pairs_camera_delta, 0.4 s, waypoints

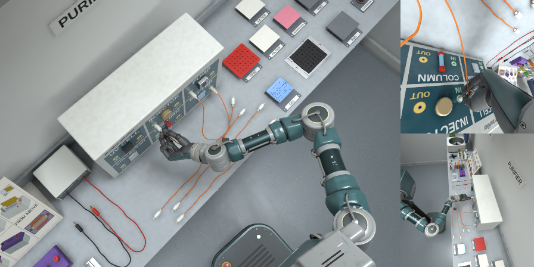R -119 -2 1337, -70 -69 19, -44 62 65, 0, tips 11 38 124, 21 55 126, 4 52 122, -10 40 66, -21 39 59. Base. Camera 1483, 1 -28 -96

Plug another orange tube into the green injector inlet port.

position x=-2 y=-2 z=+0 grip=+1 thumb thumb_x=+0 thumb_y=+1 thumb_z=+0 index index_x=+0 index_y=+0 index_z=+0 middle middle_x=+0 middle_y=+3 middle_z=+3 ring ring_x=+0 ring_y=+0 ring_z=-1 little little_x=-1 little_y=+0 little_z=-1
